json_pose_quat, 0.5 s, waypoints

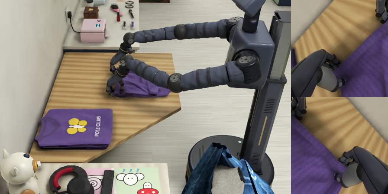R 720 -198 739, -20 -2 -98, 94 29 -20, 15, tips 16 35 122, 20 64 124, 4 66 124, -13 65 122, -28 67 110. L 702 7 738, -20 -2 -98, -98 9 20, 25, tips 15 -29 123, 21 -69 125, 4 -69 125, -12 -70 122, -28 -72 109. Base. Camera 419 1641 1859, 6 -82 -57, -100 -9 2
{"right": {"position": [0.720, -0.198, 0.739], "rotation": [0.074, -0.590, -0.801, 0.067], "gripper": 0.015, "thumb": [0.016, 0.035, 0.122], "index": [0.020, 0.064, 0.124], "middle": [0.004, 0.066, 0.124], "ring": [-0.013, 0.065, 0.122], "little": [-0.028, 0.067, 0.110]}, "left": {"position": [0.702, 0.007, 0.738], "rotation": [0.081, 0.672, -0.734, -0.059], "gripper": 0.025, "thumb": [0.015, -0.029, 0.123], "index": [0.021, -0.069, 0.125], "middle": [0.004, -0.069, 0.125], "ring": [-0.012, -0.070, 0.122], "little": [-0.028, -0.072, 0.109]}, "base": [0.000, 0.000, 0.000]}

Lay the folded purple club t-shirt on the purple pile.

{"right": {"position": [0.716, -0.200, 0.738], "rotation": [0.081, -0.589, -0.800, 0.074], "gripper": 0.018, "thumb": [0.016, 0.033, 0.124], "index": [0.021, 0.063, 0.125], "middle": [0.004, 0.065, 0.125], "ring": [-0.013, 0.063, 0.122], "little": [-0.028, 0.065, 0.110]}, "left": {"position": [0.697, 0.008, 0.738], "rotation": [0.083, 0.672, -0.733, -0.060], "gripper": 0.000, "thumb": [0.018, -0.053, 0.115], "index": [0.021, -0.054, 0.122], "middle": [0.004, -0.062, 0.123], "ring": [-0.012, -0.064, 0.122], "little": [-0.028, -0.065, 0.109]}}
